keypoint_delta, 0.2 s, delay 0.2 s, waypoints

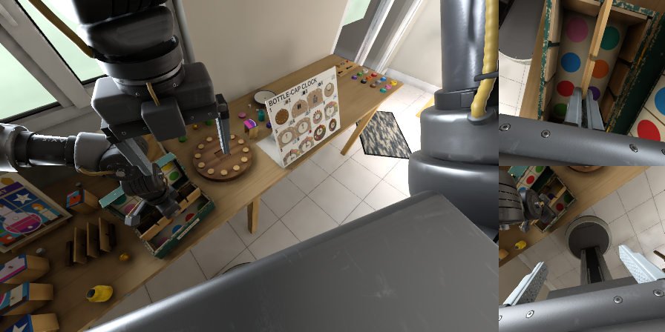R -96 216 176, 0 100 0, 94 0 34, 110. L -258 583 228, 0 100 0, -76 0 66, 4. Base. Head -20 54. Camera 661, 0 81 58, 100 0 0

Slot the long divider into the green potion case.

R499500500 L498519499507501499500500505 B500500500 E501500
